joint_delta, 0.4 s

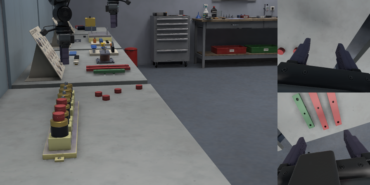R joints -24 117 -13 109 -46 12 117, 348 -535 271, 0 0 -100, 0 -100 0, 94. L joints 74 10 -99 66 -73 -10 -15, 519 57 150, 0 0 -100, 34 -94 0, 62. Torso joints 628. Base. Camera 121 1850 415, 4 -97 -22, -100 -3 -1

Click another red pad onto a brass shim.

R501500499501500499500500 L493515498530504489503500 B500500500
